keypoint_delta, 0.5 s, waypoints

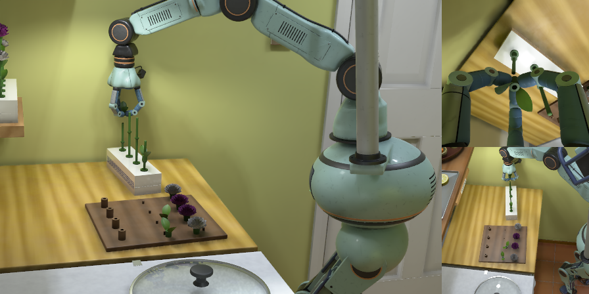R -260 496 1894, 0 100 1, 53 0 -85, 8, tips 0 -14 132, 10 6 132, -9 5 132. Base. Camera 661, 2 29 96, 100 -6 0

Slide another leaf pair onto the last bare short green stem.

R496521503511501485506499501t500507495i489494491m511494491 B500500500
